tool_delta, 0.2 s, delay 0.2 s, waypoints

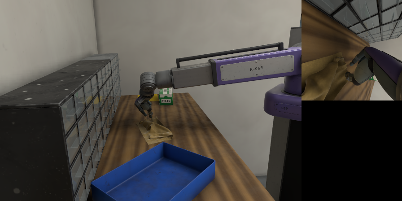R -29 381 1073, 36 89 28, -67 4 74, 9, tips 15 28 122, 15 67 123, 6 36 87, -8 31 78, -18 32 70. Camera 423, -1 28 96, 100 3 0

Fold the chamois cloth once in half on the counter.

R508503495495517466501t500498500i500500500m500500500r500500499l500500501
